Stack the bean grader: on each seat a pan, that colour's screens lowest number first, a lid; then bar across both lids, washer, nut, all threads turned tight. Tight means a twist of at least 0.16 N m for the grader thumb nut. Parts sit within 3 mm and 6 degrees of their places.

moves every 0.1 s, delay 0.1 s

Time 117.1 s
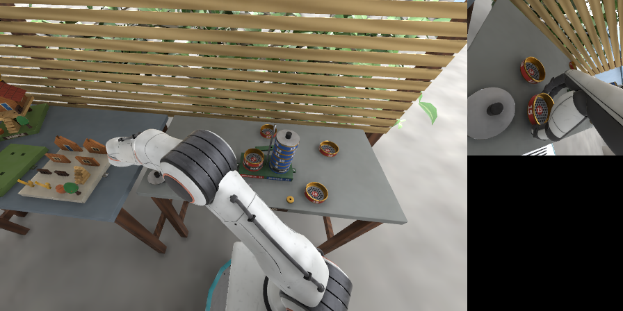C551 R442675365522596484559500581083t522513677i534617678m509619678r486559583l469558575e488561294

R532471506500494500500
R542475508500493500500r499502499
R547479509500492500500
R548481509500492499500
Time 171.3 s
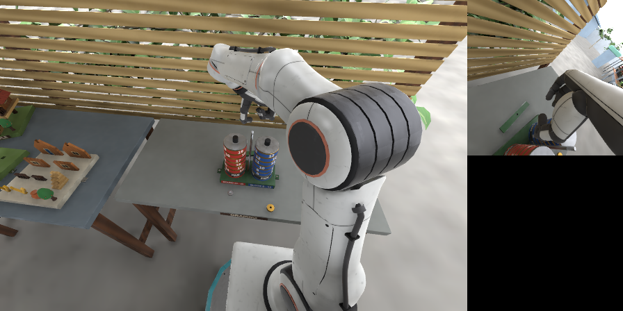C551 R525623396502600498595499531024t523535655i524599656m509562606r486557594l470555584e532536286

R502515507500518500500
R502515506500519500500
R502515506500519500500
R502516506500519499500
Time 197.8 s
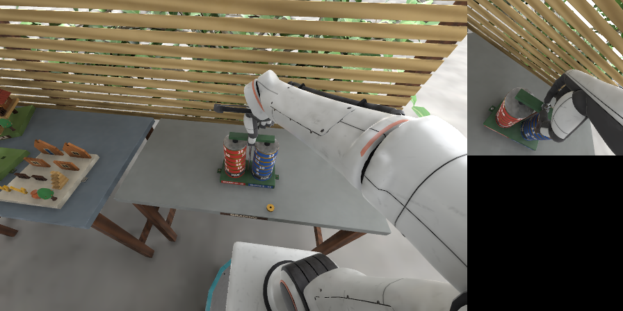C551 R518621372500600500512500599012t524542655i525588657m509564589r486562579l469559572e548531242

R500489500t499493500i499510500m500498512r500497509l501497508
R502480499500501500500m499500509r500499506
R505473496500503500500m499501506r499500505l501499504
R509473492500507500500r500500503l501500503
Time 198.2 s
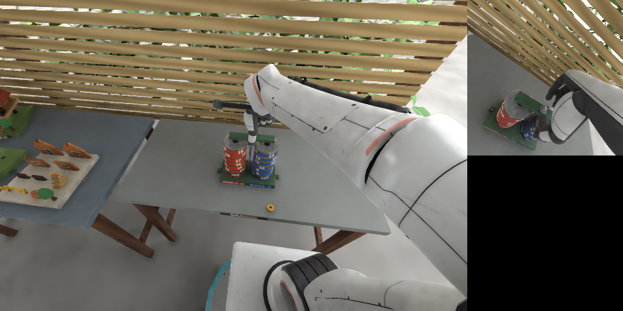C551 R518616372500600500513500599026t523533655i523600657m509561602r486558588l469555580e548531241

R514482486500513500500m500500502r500500503
R516494481500517500500l500500502
R516504477500519499500r500499502l500500502
R514512475500519499500r500499502
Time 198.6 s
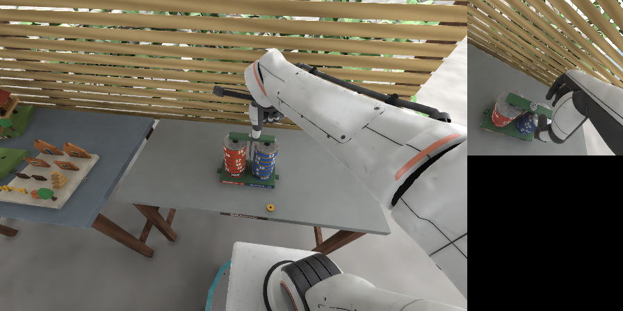C551 R523609366499600501530499595026t523533655i524600657m508562605r486558592l470555584e550532235

R512518475500519499500
R510523474499519499500
R509525474499519499500
R509529475499519499500
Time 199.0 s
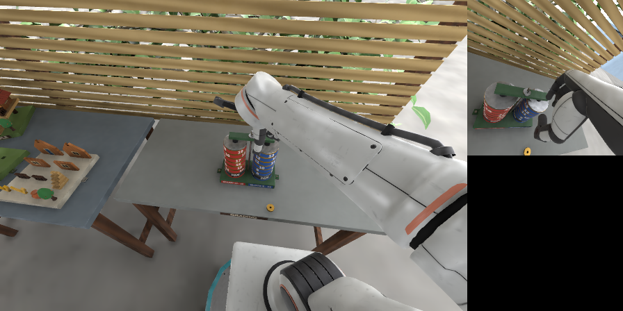C551 R528615356500600502556498583026t523533655i524600657m509562605r486557594l470555585e554534230

R508532476499519499500
R508536479499520499500
R508539481499520499500
R507541483499519499500
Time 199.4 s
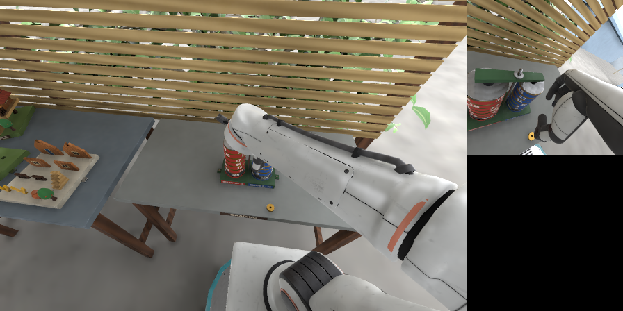C551 R531629345501600503578498563026t523533655i524600657m509562605r486557594l470555585e556533233

R507541484499519499500
R507543485499519499500
R507543486500519499500
R507544485500519499500
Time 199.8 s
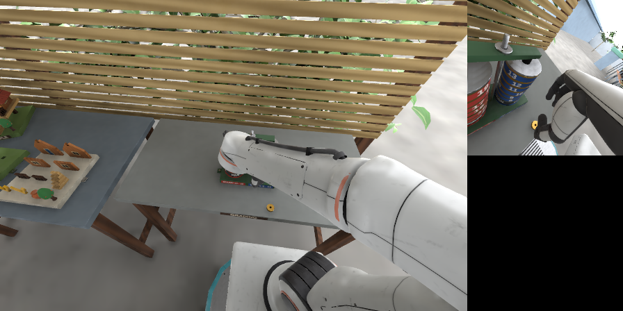C551 R535647338503600502593496537026t523533655i524600657m509562605r486557594l470555585e550530244

R507544485499518500500
R508543484499517500500
R508539485500515500500
R506530488500512500500
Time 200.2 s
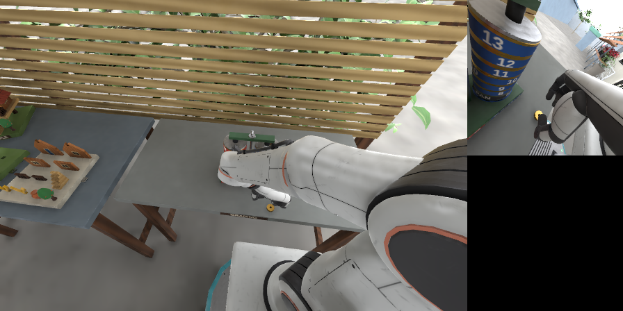C551 R538666331505600501599495510026t523533655i524600657m509562605r486557594l470555585e540530261

R505520491500507500500
R503510495500503501500
R502503498499501501500
R501500499
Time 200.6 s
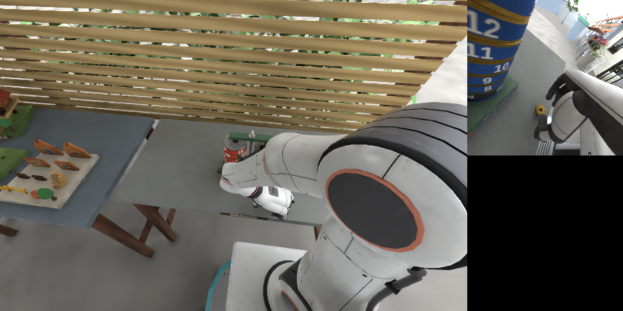C551 R540676327505600501600495498026t523533655i524600657m509562605r486557594l470555585e535531269

R500499500500500500500
hold
R501500499
hold
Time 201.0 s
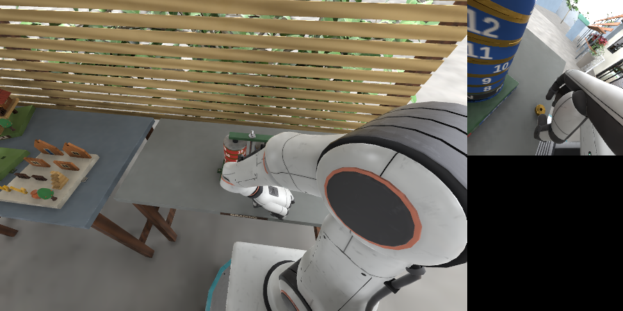C551 R540676327505600500600495497026t523533655i524600657m509562605r486557594l470555585e535531270

R501502499t501507500i500495500
R501507499
R501512499i501495500
R501514499i501495500
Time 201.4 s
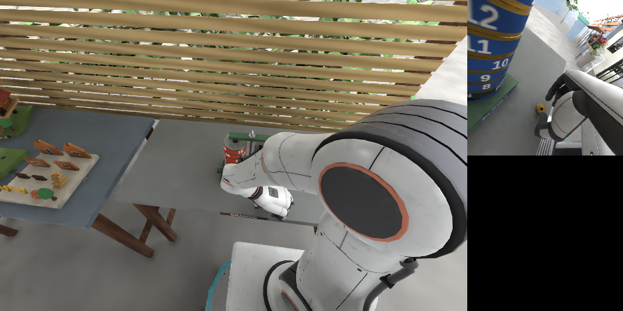C551 R540679327505600500600495497018t524539655i524596657m509562605r486557594l470555585e534531271

R501513498i501495500
R501510499t500501500i500495500
R501506500t500497500i500495500
Rt500499499i500499499
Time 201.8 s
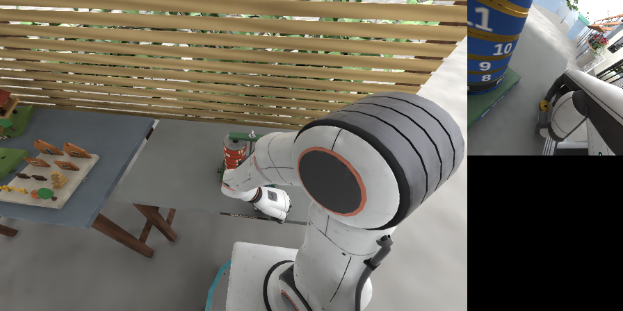C551 R540684326505600500600495497015t524540655i525591657m509562605r486557594l470555585e531533276

Rt500502498i500497498m500500498r500500498l500501498
Rt500504499m500500495r500500496l501501496
Rt501505499i501496499r500500496
Ri501496499m500500495r500500496l501501496
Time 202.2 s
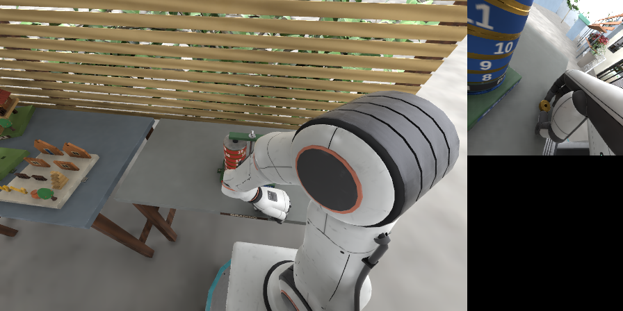C551 R540684327505600500600495497014t524540654i525590656m509562602r486557591l470556582e531533277

Rm500500496r500500496l501501496
Ri500497499m500500496r500500496
Rt500503499m500500496r500501496l500501497
R500498499m500500496r499501497l500501497
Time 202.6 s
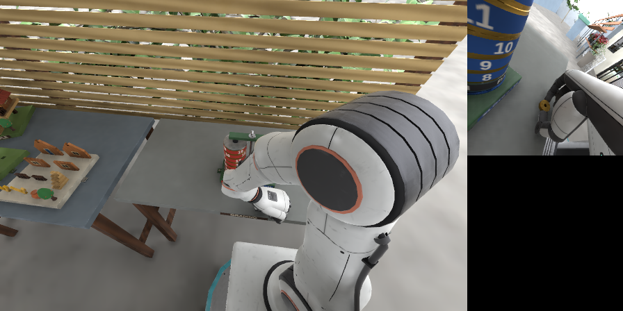C551 R540684327505600500600495497013t525541654i525589656m509562596r486557586l470557578e531533277

R500496499m500501497r499501497
R501492500
R501487500r500502499l500500499
R499479502500499500500
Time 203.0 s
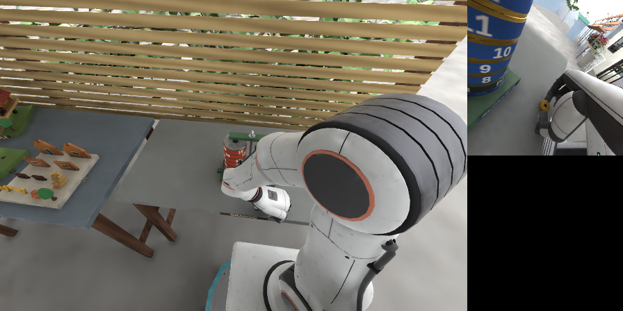C551 R540682327505600500600495497013t524541654i525589656m509563593r486558583l470558575e532532275

R497467506500496500500
R495458511500492500500t500504499i501496499m500500499r500501499
R493454514500487500500m500501498r499501498l500501499
R492455515500483500500t500505499i501495498m500501497l500501498
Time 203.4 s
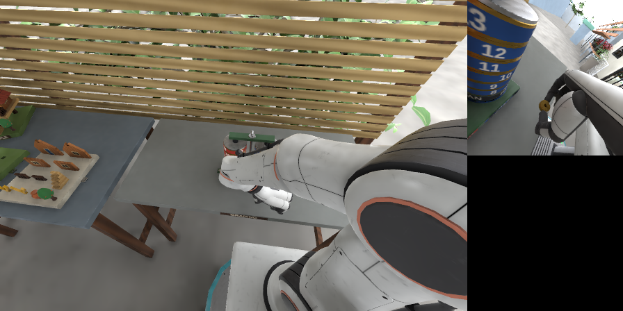C551 R538667330504600500600496506013t524541654i525589656m509563592r486560582l469558575e539530263

R493458515500481499500t501506498i501494497r500501498
R493461515500482499500t501507498i501493497r500501498
R493463515500482500500
R493464515501481500500t501508497i501493497m500500499
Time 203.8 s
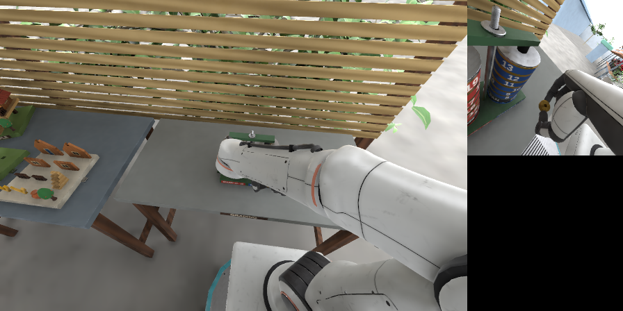C551 R534649337504600501594495533013t524541654i525588656m509564590r486561580l469559573e548530249

R493465515501482500500
R493465515500482500500
R494466516500482500500
R494468517501482500500
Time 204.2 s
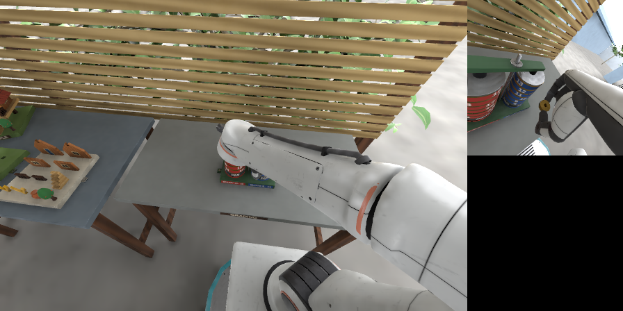C551 R531634344504600502581496558013t524542654i525588656m509564589r486561580l469559573e554532238

R493469518501482500500
R493471518501482500500
R494473520501482500500
R494473522501482500500
